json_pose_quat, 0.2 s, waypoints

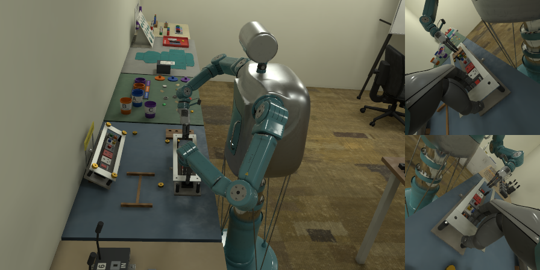R 324 -261 91, 1 0 -100, 0 100 0, 36, tips 15 22 124, 24 73 125, 7 73 125. L 326 109 91, 0 0 -100, 1 100 0, 36, tips 16 -21 124, 21 -72 126, 4 -73 125. Base. Camera 440 1380 1023, -11 -87 -49, -99 7 9
{"right": {"position": [0.324, -0.261, 0.091], "rotation": [0.003, 0.002, 1.000, -0.002], "gripper": 0.036, "thumb": [0.015, 0.022, 0.124], "index": [0.024, 0.073, 0.125], "middle": [0.007, 0.073, 0.125]}, "left": {"position": [0.326, 0.109, 0.091], "rotation": [0.001, 0.003, 1.000, 0.001], "gripper": 0.036, "thumb": [0.016, -0.021, 0.124], "index": [0.021, -0.072, 0.126], "middle": [0.004, -0.073, 0.125]}, "base": [0.000, 0.000, 0.000]}

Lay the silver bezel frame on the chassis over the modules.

{"right": {"position": [0.316, -0.267, 0.080], "rotation": [-0.002, -0.001, 1.000, 0.002], "gripper": 0.022, "thumb": [0.015, 0.030, 0.123], "index": [0.024, 0.070, 0.125], "middle": [0.007, 0.069, 0.124]}, "left": {"position": [0.318, 0.103, 0.079], "rotation": [-0.002, 0.001, 1.000, 0.001], "gripper": 0.021, "thumb": [0.015, -0.029, 0.123], "index": [0.021, -0.065, 0.125], "middle": [0.004, -0.071, 0.125]}}
